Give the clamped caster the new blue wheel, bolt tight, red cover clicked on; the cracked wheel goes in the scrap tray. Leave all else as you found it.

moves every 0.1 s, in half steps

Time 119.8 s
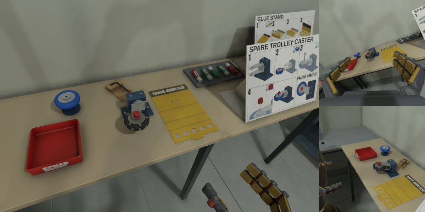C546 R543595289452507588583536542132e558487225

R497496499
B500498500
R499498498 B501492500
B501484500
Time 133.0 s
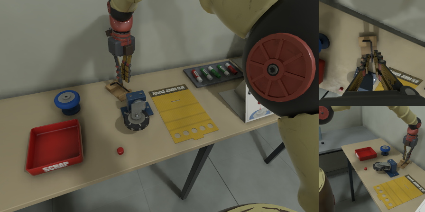C546 R470624406495600495569507572014e513499328

R501496497500500500500
hold
hold
hold
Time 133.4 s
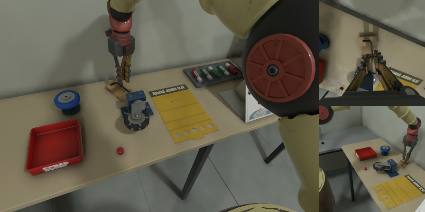C546 R470624406496600495569507572014e513500328

hold
R501514497
R501530497
R501544496
R499540498501498502500
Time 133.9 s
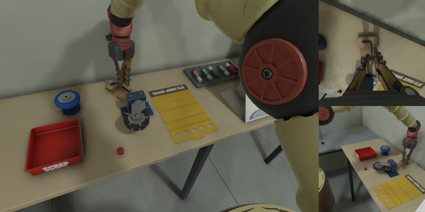C546 R470630406496600495569507572014e512503329

R501534496
R501522497503500501486
R501508497
hold
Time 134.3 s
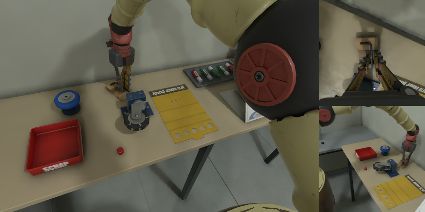C546 R469635406495600495569507572014e511506330

R502496499500500500500
hold
hold
hold
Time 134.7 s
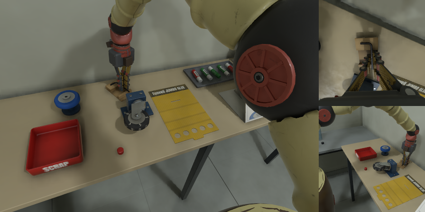C546 R469636406495600495569507572006e511506330

hold
hold
R503476497
R505450496
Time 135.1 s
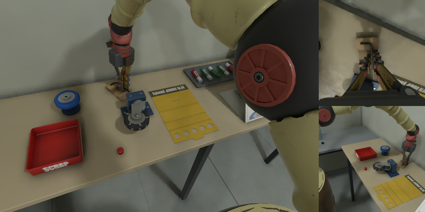C546 R469635406495600495569507572005e511506330

R505412492508504504500
R510392479514510508500
R510400462525516516500
R513424448532520523500
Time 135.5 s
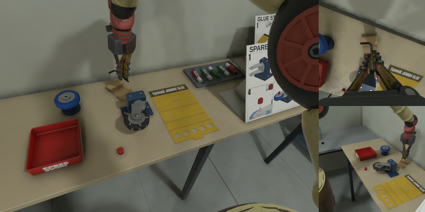C546 R470616402489599506573504568005e516486320

R516448439539522524500
R519456436542522523500
R523470441538516516500
R514480452529508511500
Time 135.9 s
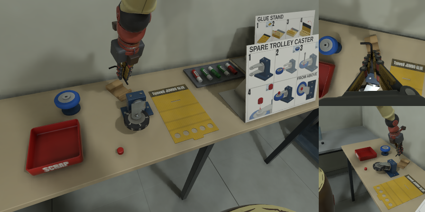C546 R474608389477591536582498558005e523467302

R508486463524504506500
R514492467522504503500
R518492462523506500500
R525492446535510496500
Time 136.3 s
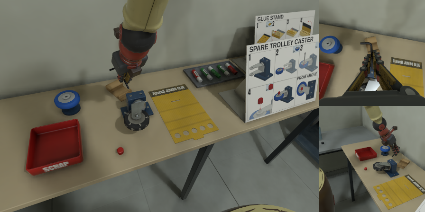C546 R475606382476583551583491554005e522461296

R530490430546512492500
R531492421550512480500
R531496427547512466500
R529500438542514453500
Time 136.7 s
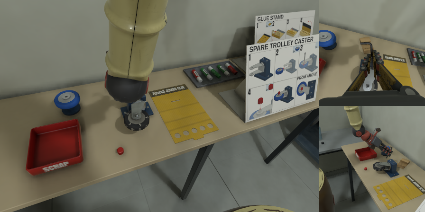C546 R480605369486566573585469543005e512462288

R525502446539514443500
R524500449533516439500
R522500449529520438500
R521498454523526440500
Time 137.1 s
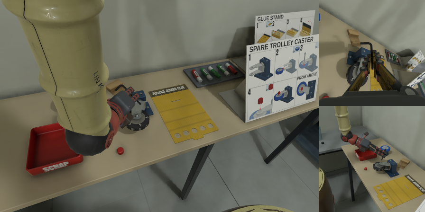C546 R486605358520543588565426521005e491473283

R518498457519530442500
R518498462513534448500
R516500462508540452500
R515500467503544461500
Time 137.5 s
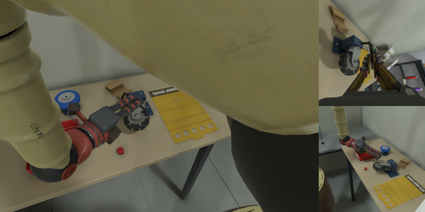C546 R489604350548523585539408503005e475488280

R514502467498548465500
R514502469492552471500
R512502470487552477500
R511506472485552482500
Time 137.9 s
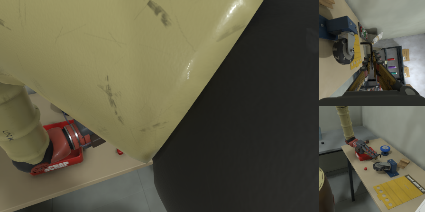C546 R491604343580509559513401498005e469500284

R510512475484548487500
R507522485489534493500
R504528494495516498500
R503522497
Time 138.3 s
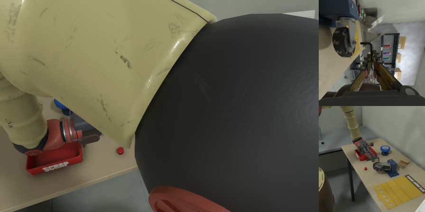C546 R493608340593507537506400503005e467508290

Re486518509
R502498499501500502500
hold
R503498501
